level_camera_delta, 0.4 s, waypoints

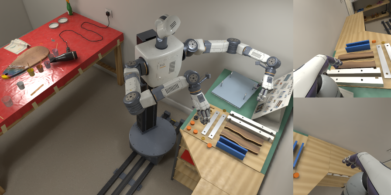R 302 1075 857, 0 100 0, 53 0 -85, 96, tips 15 -12 123, 21 106 124, 4 106 125, -13 107 122, -28 104 102. L 747 1224 1147, -26 96 -5, 13 8 99, 96, tips 15 12 123, 23 -106 124, 6 -106 125, -10 -40 66, -21 -39 60. Base. Camera 2296, 1 74 67, 100 -1 0

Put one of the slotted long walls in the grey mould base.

R500500500 L497564408498550472500t500500500i499500500m500500500r500500500l500500500 B500500500
